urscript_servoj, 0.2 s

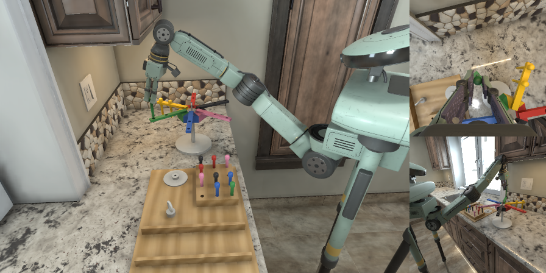R joints 6 122 -72 40 94 -107 16, 839 203 280, 28 13 -95, 39 -92 -1, 16. Torso joints 602. Base. Camera 146 832 654, 49 -70 -52, -82 -57 -2
servoj([0.1055, 2.1229, -1.2617, 0.6965, 1.6402, -1.8741, 0.2843])
rq_move(220)
set_torso([0.602])
set_base([0.000, 0.000, 0.0000])

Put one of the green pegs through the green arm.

servoj([0.1303, 2.1067, -1.2509, 0.7453, 1.6435, -1.8645, 0.3082])
rq_move(230)
set_base([0.000, 0.000, -0.0001])
